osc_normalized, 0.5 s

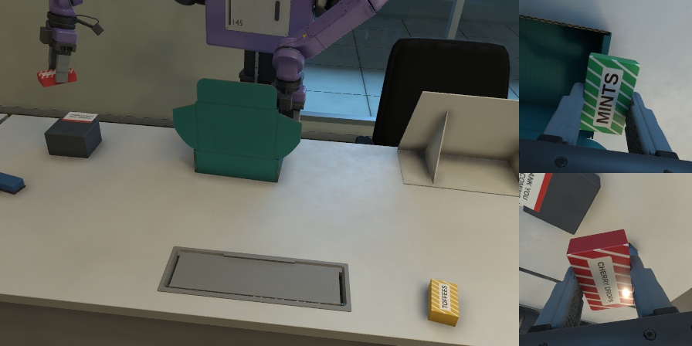R 524 -424 1006, 20 -16 -97, 62 78 0, 49. L 357 156 872, -8 0 -100, -9 100 1, 44. Base. Camera 1515 374 1483, -81 -20 -55, -27 96 4

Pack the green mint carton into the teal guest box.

[0.000, 0.000, 0.000, 0.000, 0.000, 0.000, 0.00, 0.016, -0.223, -0.120, 0.006, -0.001, 0.020, 0.11, 0.000, 0.000, 0.000]
